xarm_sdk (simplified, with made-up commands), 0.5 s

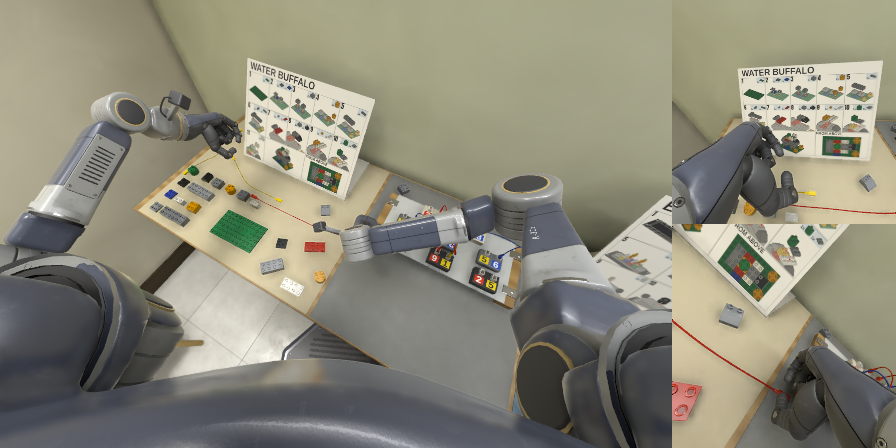R 425 -34 13, 0 0 -100, 97 -26 0, 8, tips 17 31 107, 18 64 108, 6 43 74, -10 40 66, -21 39 60. L 554 310 228, 0 -50 -86, -100 1 0, 12, tips 18 -28 106, 18 -67 108, 6 -43 74, -10 -40 66, -22 -39 59. Base. Camera 100 8 669, 49 5 -87, 9 -100 0
right.set_servo_cartesian([424.6, -33.6, 12.7, 179.9, 0.1, 75.0])
right.set_gripper_position(67)
right.move_thumb(17.4, 30.8, 106.5)
right.move_index(17.7, 63.6, 107.5)
right.move_middle(6.0, 43.2, 74.1)
right.move_ring(-9.9, 40.1, 66.1)
right.move_little(-21.2, 39.3, 59.6)
left.set_servo_cartesian([553.8, 309.6, 227.7, -179.9, -30.2, -90.4])
left.set_gripper_position(110)
left.move_thumb(17.5, -27.7, 106.3)
left.move_index(17.6, -66.7, 107.8)
left.move_middle(6.3, -43.5, 74.5)
left.move_ring(-9.9, -40.2, 65.9)
left.move_little(-21.6, -39.3, 59.3)
base.move(0.0, 0.0, 0.0)

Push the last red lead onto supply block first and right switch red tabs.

right.set_servo_cartesian([425.7, -30.1, -5.1, 179.8, -0.1, 74.9])
right.move_thumb(17.4, 29.9, 106.4)
right.move_index(17.1, 62.9, 107.4)
right.move_middle(5.9, 43.3, 74.6)
right.move_ring(-9.7, 40.1, 65.9)
right.move_little(-21.0, 39.4, 59.7)
left.set_servo_cartesian([553.7, 309.5, 227.6, -180.0, -30.1, -90.3])
left.set_gripper_position(108)
left.move_thumb(17.6, -27.4, 106.4)
left.move_index(17.8, -66.7, 107.7)
left.move_middle(6.3, -43.5, 74.6)
left.move_ring(-9.9, -40.2, 65.7)
left.move_little(-21.2, -39.2, 58.6)
base.move(-0.2, -0.1, 0.0)
